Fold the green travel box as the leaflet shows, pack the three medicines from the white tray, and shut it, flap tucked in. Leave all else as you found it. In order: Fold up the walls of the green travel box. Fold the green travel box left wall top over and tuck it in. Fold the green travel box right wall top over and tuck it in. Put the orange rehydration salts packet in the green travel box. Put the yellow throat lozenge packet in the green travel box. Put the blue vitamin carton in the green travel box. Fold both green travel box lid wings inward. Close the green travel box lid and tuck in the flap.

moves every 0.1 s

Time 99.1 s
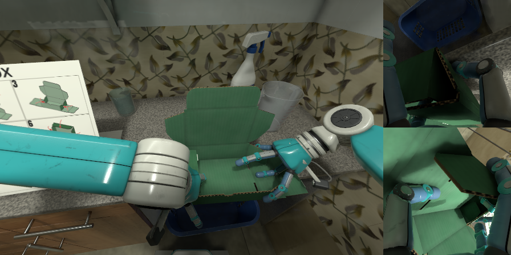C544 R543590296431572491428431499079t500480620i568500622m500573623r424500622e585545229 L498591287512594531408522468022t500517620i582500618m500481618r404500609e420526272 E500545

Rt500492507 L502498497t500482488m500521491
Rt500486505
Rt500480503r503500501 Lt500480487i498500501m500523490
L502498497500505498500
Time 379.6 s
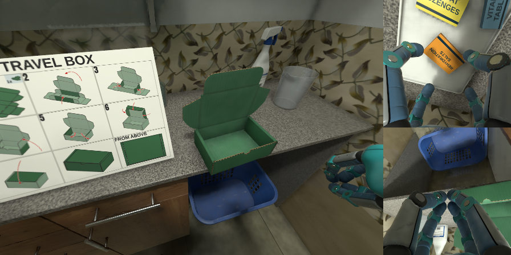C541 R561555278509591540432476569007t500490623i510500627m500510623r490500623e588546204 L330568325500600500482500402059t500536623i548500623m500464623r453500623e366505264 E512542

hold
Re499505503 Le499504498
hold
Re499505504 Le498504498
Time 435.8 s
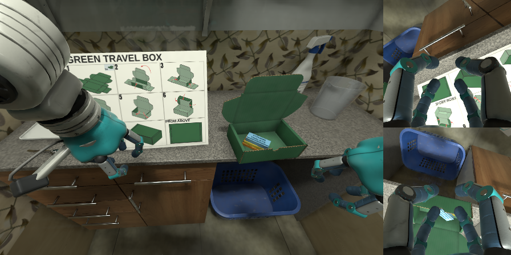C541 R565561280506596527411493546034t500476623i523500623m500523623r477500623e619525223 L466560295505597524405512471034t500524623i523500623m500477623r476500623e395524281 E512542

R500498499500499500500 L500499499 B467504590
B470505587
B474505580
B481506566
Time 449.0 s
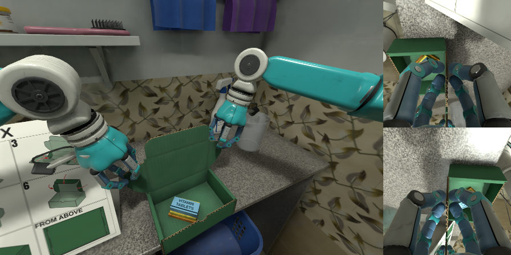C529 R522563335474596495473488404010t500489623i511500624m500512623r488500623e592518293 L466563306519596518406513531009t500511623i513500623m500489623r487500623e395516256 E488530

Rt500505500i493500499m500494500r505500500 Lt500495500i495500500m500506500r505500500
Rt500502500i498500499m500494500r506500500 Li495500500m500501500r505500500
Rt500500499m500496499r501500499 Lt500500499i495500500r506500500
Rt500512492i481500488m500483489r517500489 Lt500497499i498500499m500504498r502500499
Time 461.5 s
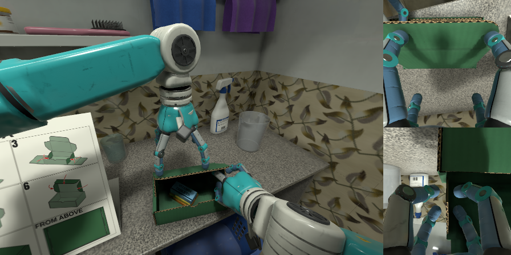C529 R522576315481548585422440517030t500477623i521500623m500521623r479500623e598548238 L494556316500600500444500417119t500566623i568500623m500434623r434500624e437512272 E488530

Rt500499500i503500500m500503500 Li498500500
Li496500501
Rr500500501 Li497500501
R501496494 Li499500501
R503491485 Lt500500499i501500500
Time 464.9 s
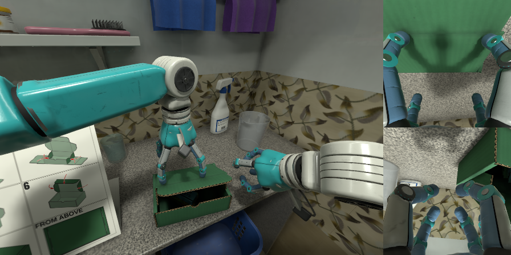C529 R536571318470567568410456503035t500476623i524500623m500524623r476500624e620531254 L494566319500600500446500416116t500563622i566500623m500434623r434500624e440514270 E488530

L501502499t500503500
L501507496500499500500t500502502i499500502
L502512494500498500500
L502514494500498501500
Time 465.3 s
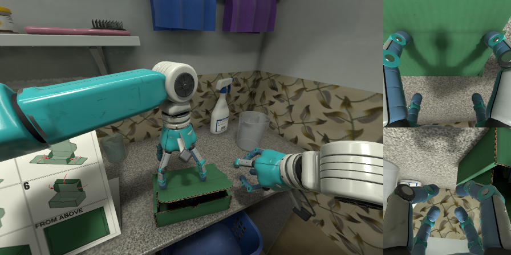C529 R536571318470567568410456503035t500476623i524500623m500524623r476500624e620531254 L494569317501600500448500415119t500566623i566500624m500434623r434500624e440516269 E488530

L502514494i498500500
L502514495501499500500i499500498
L501513495i502500497
L501512496i501500498
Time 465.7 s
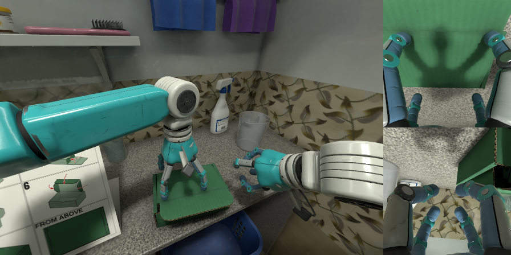C529 R536571318470567568410456503035t500476623i524500623m500524623r476500624e620531254 L495576315501600500449500414119t500566623i565500623m500434623r434500624e440518267 E488530

L501512497i501500500
L501511497
L501509498
hold
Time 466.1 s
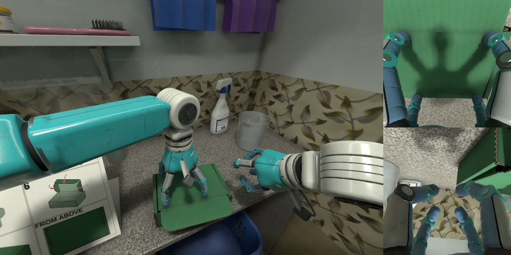C529 R536571318470567568410456503035t500476623i524500623m500524623r476500624e620531254 L495581314500600500449500414119t500566623i567500623m500434623r434500624e441520266 E488530

L501500499500500500500
hold
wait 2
Lt500501500
Re495508489
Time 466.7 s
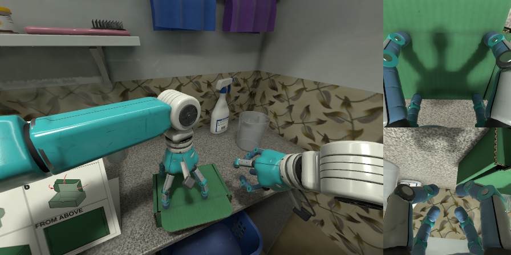C529 R536571318470567568410456503035t500476623i524500623m500524623r476500624e620531254 L495581314500600500449500414119t500566623i566500623m500434623r434500624e441520266 E488530

Re489518475
Re484523468
Re480523467 Lt500499500
Re477521468
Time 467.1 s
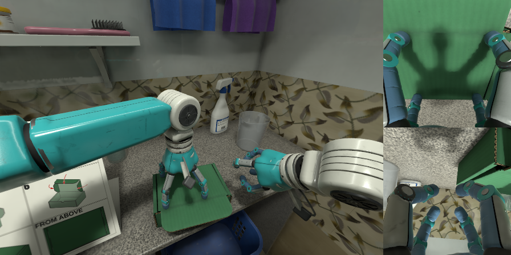C529 R536571318470567568410456503035t500476623i524500623m500524623r476500624e613540242 L495581314500600500449500414119t500567623i566500623m500434623r434500624e441520266 E488530

Re474519468 Lt500498500
Re470518469
Re468516470
Re473511477
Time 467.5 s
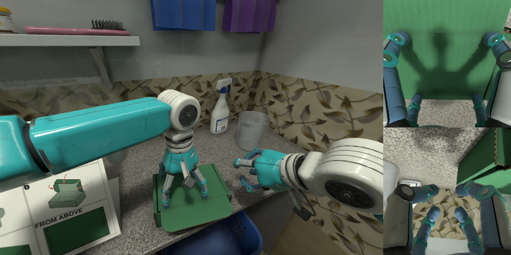C529 R537571318470567568410456503035t500476623i524500623m500524623r476500624e601548229 L495581314500600500449500414118t500566623i566500623m500434623r434500624e441520266 E488530

hold
Lt500501500
Lt500502500
hold
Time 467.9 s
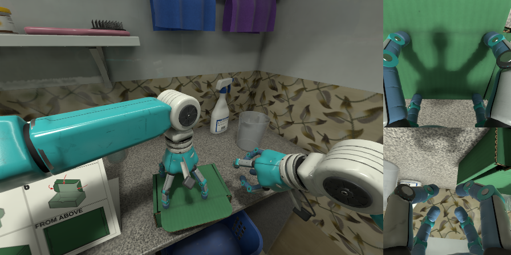C529 R537571318470567568410456503035t500476623i524500623m500524623r476500624e598549227 L495581314500600500449500414119t500566623i566500623m500434623r434500624e441520266 E488530

hold
R496498507497496498500 L500494501
R491497517494490495500 L499487503t500500501
R488497524492486493500 L499483506
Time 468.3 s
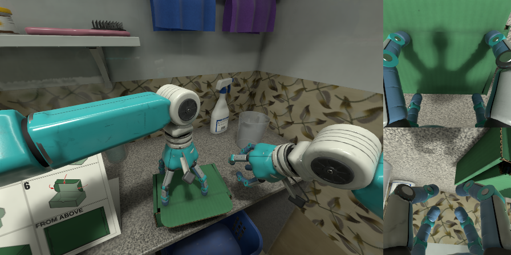C529 R534571323467572561408460497035t500476623i524500623m500524623r476500624e599548235 L495578315500600500449500414120t500567623i566500623m500434623r434500624e441519267 E488530

R488497525491485492500e499491554 L499483506500499500500t500498500
R488496524491486491500 L498483505t500497500
R487496523491486492500 L498482505t500499499
R487497525491485492500 L499482506
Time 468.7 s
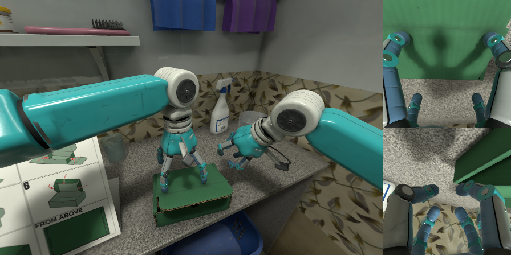C529 R528571334465584542406471481035t500476623i524500623m500524623r476500624e597543258 L494570318500600500450500414118t500565623i566500623m500434623r434500624e441516269 E488530

R487499527491486492500 L498483507
R486501529491486492500 L498483508
R484503530492486492500 L498484507
R483504531492486493500 L499489505
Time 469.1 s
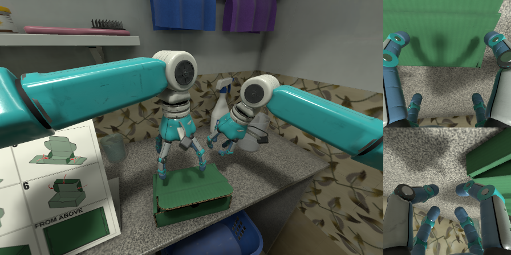C529 R522573346469592523409479464035t500476623i524500623m500524623r476500624e589533279 L493564322500600500450500414119t500566623i566500623m500434623r434500624e441512271 E488530

R482506530492487493500
R481511522494490494500 L500498499
R478517512496493496500
R476521505497495497500
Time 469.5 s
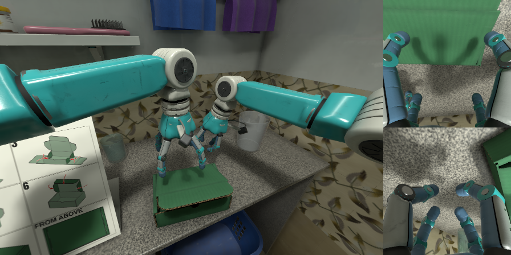C529 R514578354473596511414481453035t500476623i524500623m500524623r476500624e573524291 L493563322500600500450500414119t500566623i566500623m500434623r434500624e441512271 E488530

R475522502498496498500
R474521499499497498500
R473518497499498498500
R472511492499499499500
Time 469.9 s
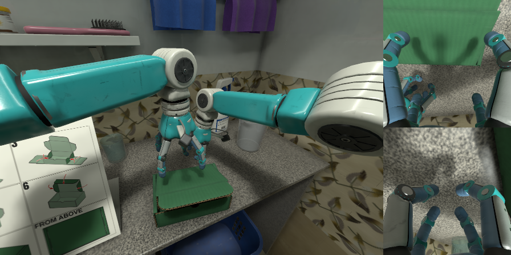C529 R501588354476597506416483449035t500476623i524500623m500524623r476500624e556519294 L493563322500600500450500414119t500566623i566500623m500434623r434500624e441512271 E488530

R470504486
R469500483
R469498483
R479498488
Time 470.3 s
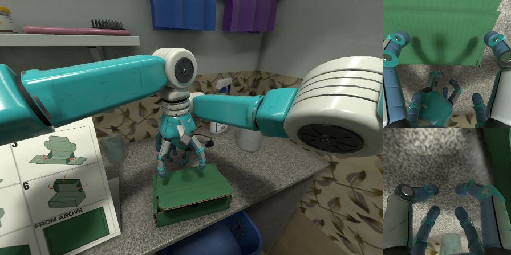C529 R487589348476597506416483449035t500476623i524500623m500524623r476500624e546517291 L493563322500600500450500414119t500566623i566500623m500434623r434500624e441512272 E488530

R492499494
hold
hold
L504498487
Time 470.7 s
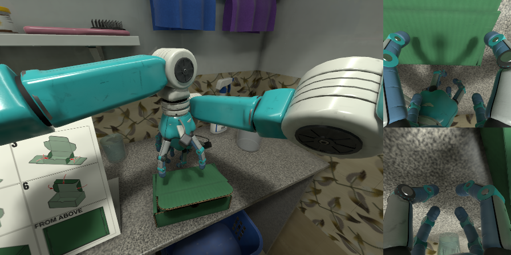C529 R487589347476597506416483449035t500476623i524500623m500524623r476500624e545517291 L494563321500600500450500414119t500566623i566500623m500434623r434500624e441512271 E488530

R500498499 L509498475
R501498496 L511499471500501500500
R502498493 L510500473e496510493
R502499492 L507504479e497508494
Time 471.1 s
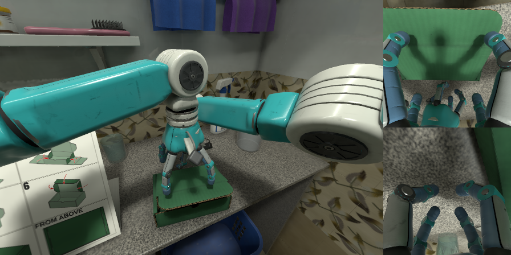C529 R487589346476597506416483449035t500476623i524500623m500524623r476500624e547519290 L498564310500600500449500414119t500566623i566500623m500434623r434500624e439517268 E488530

R501499492 L504510486e499508494
R501499494 L503513491
L502515493
L502515494
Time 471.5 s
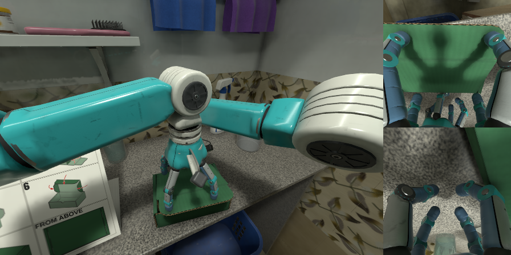C529 R487589344476597506416483449035t500476623i524500623m500524623r476500624e549521289 L499570306500600500449500414119t500566623i566500623m500434623r434500624e438520266 E488530

L501515495t500500501
L501515496
L501514497499500500500t500500502
L501512498498500499500t500499501
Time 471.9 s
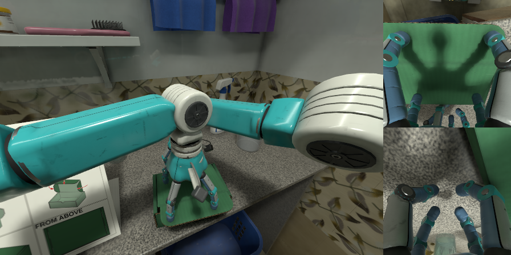C529 R487589344476597506416483449035t500476623i524500623m500524623r476500624e549521289 L499577305500600498449499414120t500567624i566500623m500434623r434500624e439523264 E488530

L500511498
L500511498502500500500t500498499
L500511498506500502500t500498498
L500509498511500503500t500497498
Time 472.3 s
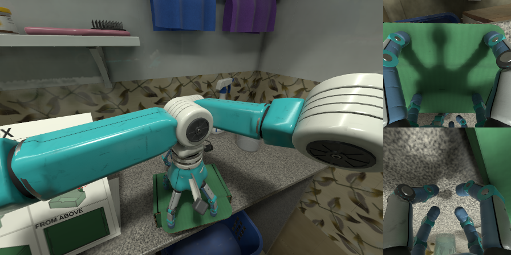C529 R487589344476597506416483449035t500476623i524500623m500524623r476500624e549521289 L499582304499600504449503414118t500566623i567500623m500434623r434500624e440525262 E488530

L500507497514500504500t500497498
L500504498510500503500t500499499
Lt500501501i497500502
L500502501t500502503i495500502
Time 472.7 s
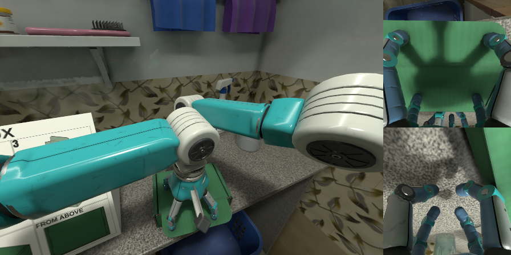C529 R487589344476597506416483449035t500476623i524500623m500524623r476500624e549521290 L500583304497599515448511415118t500565621i568500622m500434623r434500624e438527261 E488530

Lt500503504i493500503
Li491500502r500500499
Li491500502
L498503500503500501500
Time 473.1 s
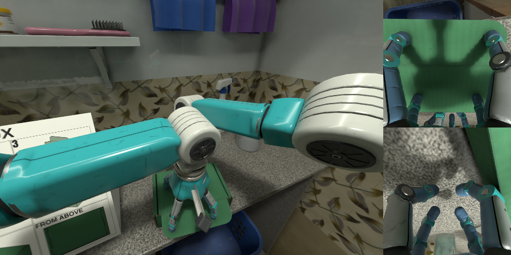C529 R487589344476597506416483449035t500476623i524500623m500524623r476500624e549521290 L500583304496599515448511415120t500568625i565500624m500434623r434500623e439527261 E488530

L498504501506500501500t500501495i501500499
L498505502508500502500t500504493r500500501
L497504503509500503500t500503493i502500498m500499500
L498503505509500503500t500497495
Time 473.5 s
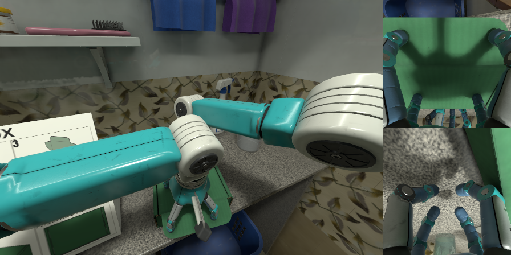C529 R487589344476597506416483449035t500476623i524500623m500524623r476500624e549521290 L500584305495597525447519417123t500570619i569500621m500434623r433500623e437528260 E488530

L498501506507499503500t500497501i498500501
L498500506505499502500t500496505i493500504r501500501
L497499508
Ri501500501 L497499507t500493507i492500504m500501500r500500499
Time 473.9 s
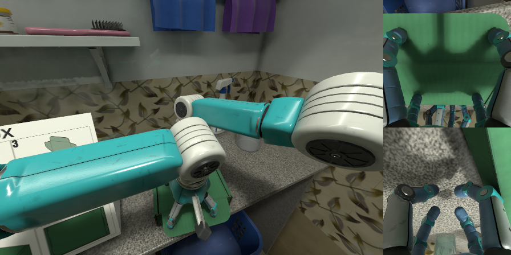C529 R487589344476597506416483449035t500476623i522500622m500524623r476500624e549521290 L499583307493595529447522418124t500571621i570500622m500433623r434500624e437528260 E488530

Ri502500501 Lt500491507i488500504r500500499
Ri503500501 L497500504t500487507i484500504
Ri504500501 Lt500481506
Lt500483503i487500502
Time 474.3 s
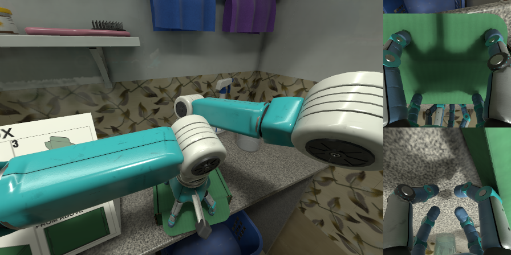C529 R487589344476597506416483449035t500476623i522500623m500524623r476500624e549521290 L499583307493595529447521418121t500568626i566500624m500434623r434500623e438527260 E488530

Lt500489501i490500501
Ri505500501
hold
R499500500i505500500 L498500503498500499500
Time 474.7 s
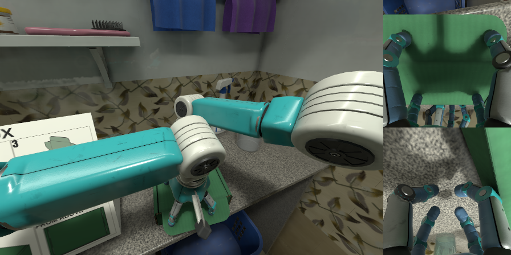C529 R487589344476597506416483449035t500476623i522500624m500524623r476500624e549521290 L499583307494596528447521418119t500567625i565500623m500434623r434500623e437527260 E488530

R499500502i505500500 L498499501492500498500
Ri505500500 L499499499489500497500t500491502i503500500
L500498498489500497500t500491501i507500499
L501494498490500497500t500491500i510500498
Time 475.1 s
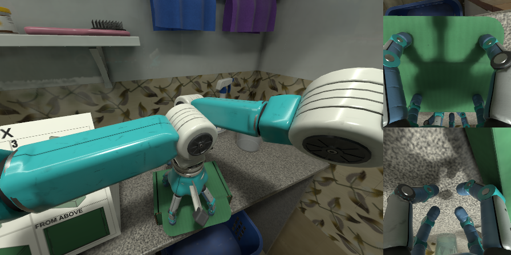C529 R487589345476597506416482449035t500476623i526500623m500524623r476500624e548520290 L499582306497599512448509415112t500559626i566500624m500434623r433500623e438526261 E488530

Ri502500500 L501491497490500497500t500492500i504500499r501500501
Ri499500500 L501485498492500498500t500494500i499500500
Ri498500500 L501481499494500499500
Ri497500500 L500479500
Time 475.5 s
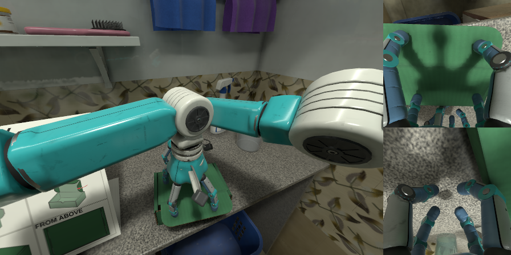C529 R487589345476597506416483449035t500476623i526500623m500524623r476500624e548520290 L499576305500600501448501414105t500552626i567500623m500434623r434500623e440524263 E488530

L499479502499500499500
L499479503i499500500
L499480503
L499480504t500500499
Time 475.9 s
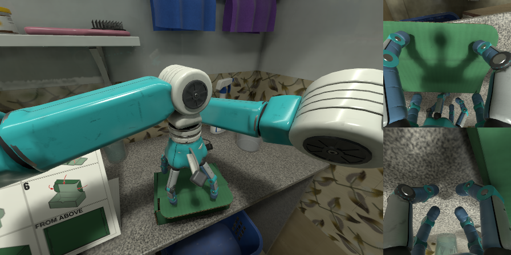C529 R487589345476597506416483449035t500476623i524500623m500524623r476500624e548520290 L499568307501600501448501414104t500552626i566500623m500434623r434500624e439521265 E488530

L499481504e499490508
L500487502
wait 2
L500499499
Lt500512499i502500501m500503500r503500500
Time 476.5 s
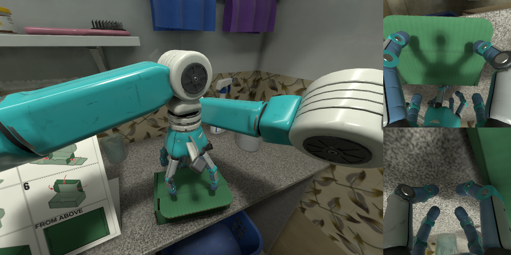C529 R487589345476597506416483449035t500476623i524500623m500524623r476500624e548520290 L499564308500600500448501414104t500552625i566500623m500434623r434500624e438518268 E488530

Lt500519497i509500497
Lt500518497i509500497m500503500
Lt500514497i510500497
Lt500510497i507500498
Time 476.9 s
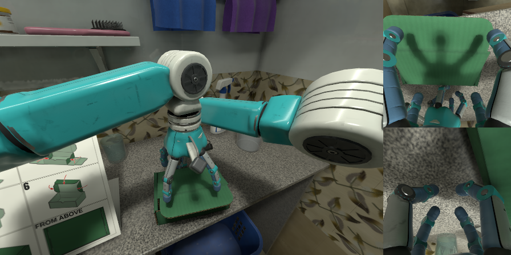C529 R487589345476597506416483449035t500476623i524500623m500524623r476500624e548520290 L499564308500600500448501414120t500571622i575500621m500437623r437500624e438518268 E488530

Lt500509497i506500498
Lt500508497i504500498
hold
hold
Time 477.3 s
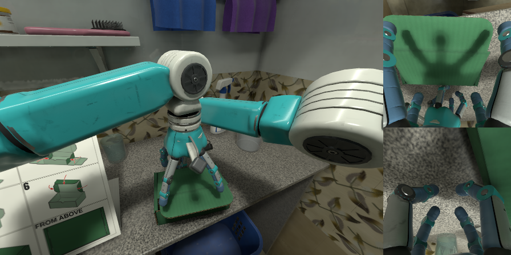C529 R487589345476597506416483449035t500476623i524500623m500524623r476500624e548520290 L499564308500600500448501414126t500580619i581500619m500437623r437500624e438518268 E488530

hold
L504504491504501502500
L508509484508501503500
L509511482509501502500
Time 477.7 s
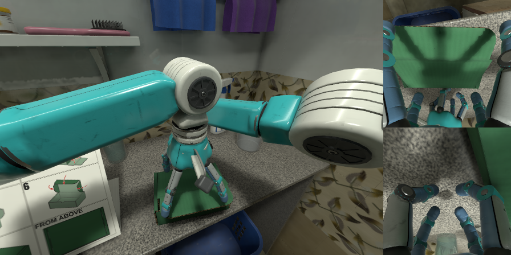C529 R487589345476597506416483449035t500476623i524500623m500524623r476500624e548520290 L501566304498600508447506415126t500582618i582500618m500437623r437500624e438520266 E488530

L507511485509501502500
L504512491507501502500
L502513497505500501500
L500514499504500501500
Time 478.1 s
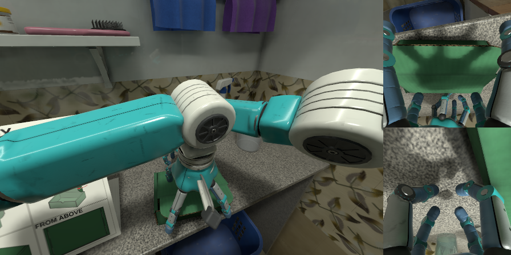C529 R487589345476597506416483449035t500476623i524500623m500524623r476500624e548520290 L502572301496598517447512416126t500582618i582500618m500437623r437500624e438524263 E488530

L500513500503500501500
L500508499502500500500
hold
hold
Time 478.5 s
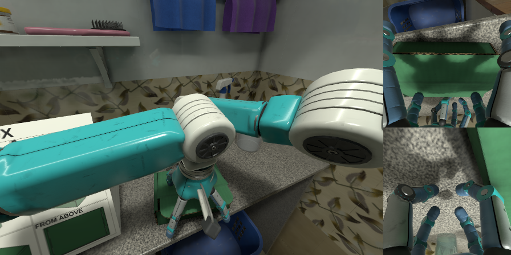C529 R487589345476597506416483449035t500476623i524500623m500524623r476500624e548520290 L502576301496598520446515417126t500582618i582500618m500437623r437500624e438526262 E488530

hold
L499499503501500500500
L499499506
L499499508502500501500
L500498507
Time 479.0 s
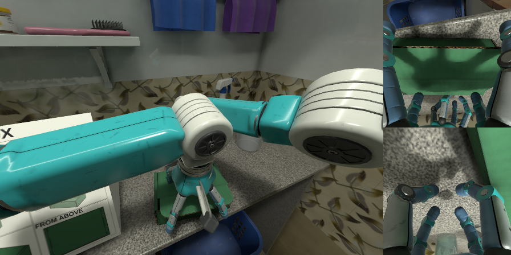C529 R487589345476597506416483449035t500476623i524500623m500524623r476500624e548520290 L502576304495597522446516417126t500582618i582500618m500437623r437500624e438525262 E488530

L500498507502500501500
L499498507503500501500
L498498508503500500500
L497499508503500500500t500497501i499500501
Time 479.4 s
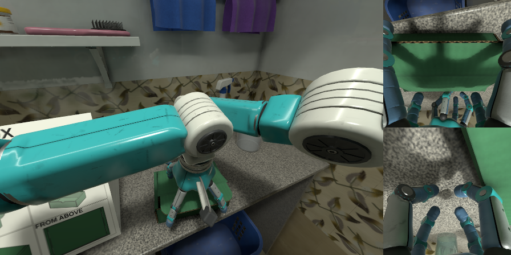C529 R487589345476597506416483449035t500476623i521500623m500524623r476500624e548520290 L502576307495597525446518418126t500584617i583500617m500437623r437500624e438524263 E488530

L498499506t500495502i498500502
Ri505500501 Lt500493503i496500503
Ri507500501 Lt500492504i493500505
Ri508500501 Lt500489505i490500506
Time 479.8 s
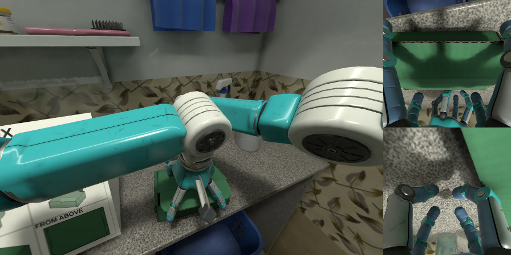C529 R487589345476597506416483449035t500476623i519500622m500524623r476500624e548520290 L501575308495596526446519418126t500582618i584500617m500437623r437500624e438524263 E488530

Ri510500502
Ri511500502
Ri512500503
Ri513500503
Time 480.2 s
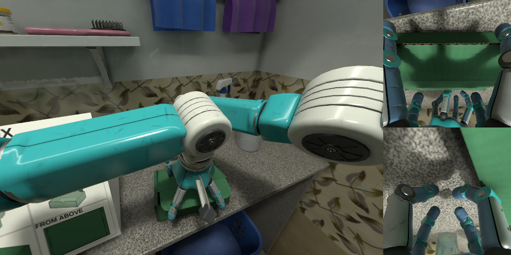C529 R487589346476597506416483449035t500476623i519500622m500524623r476500624e548519290 L502575308495596526446519418126t500578620i582500619m500437623r437500624e438524263 E488530

Ri514500503 L497500504502500501500
Ri514500503 L496500507
Ri515500502 L495501510502500501500
Ri515500502 L495501511
